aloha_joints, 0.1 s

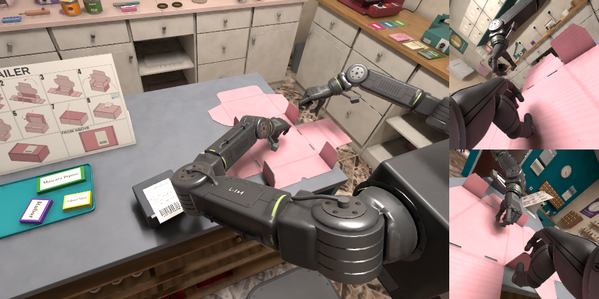R joints 58 45 -60 83 106 -56 -54, 571 -148 75, 8 24 -97, 28 92 25, 15, tips 15 20 91, 14 59 91, 6 37 62, -8 33 56, -18 33 50. L joints 59 34 -79 93 86 -30 -26, 519 -22 26, 11 -32 -94, -31 89 -34, 15, tips 14 -20 91, 14 -58 92, 5 -36 63, -8 -33 55, -18 -32 50. Torso joints 738. Base. Camera 3 441 685, 60 -28 -75, -37 -93 5
[1.023, 0.589, -1.377, 1.626, 1.495, -0.524, -0.452, 0.18, 0.014, -0.020, 0.091, 0.014, -0.058, 0.092, 0.005, -0.036, 0.063, -0.008, -0.033, 0.055, -0.018, -0.032, 0.050, 1.005, 0.791, -1.055, 1.441, 1.858, -0.972, -0.941, 0.18, 0.015, 0.020, 0.091, 0.014, 0.059, 0.091, 0.006, 0.037, 0.062, -0.008, 0.033, 0.056, -0.018, 0.033, 0.050, 0.738, 0.000, 0.000, 0.000]

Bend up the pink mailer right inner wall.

[1.020, 0.486, -1.410, 1.606, 1.321, -0.499, -0.280, 0.19, 0.015, -0.019, 0.091, 0.014, -0.059, 0.092, 0.005, -0.036, 0.063, -0.008, -0.033, 0.055, -0.017, -0.033, 0.050, 0.883, 0.938, -0.994, 1.512, 1.953, -0.979, -1.072, 0.18, 0.015, 0.020, 0.091, 0.013, 0.058, 0.092, 0.006, 0.037, 0.062, -0.009, 0.034, 0.055, -0.018, 0.033, 0.050, 0.738, 0.000, 0.000, 0.000]
